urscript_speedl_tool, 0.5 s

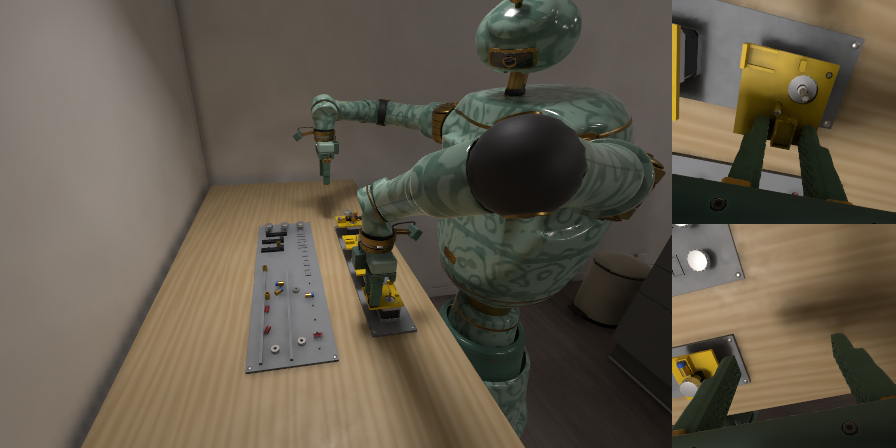R -33 349 1003, 1 100 0, -17 0 99, 78. L 83 435 513, 0 100 0, 17 0 -98, 27. Base. Camera 495, 1 47 88, 100 -1 0

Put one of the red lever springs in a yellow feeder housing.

speedl(in_tool([0.000, 0.000, 0.000, 0.00, 0.00, 0.00]), a=5) # right
rq_move(74) # right
speedl(in_tool([-0.003, 0.002, -0.042, 0.00, 0.00, 0.00]), a=5) # left
rq_move(212) # left
set_base([0.000, 0.000, 0.000])
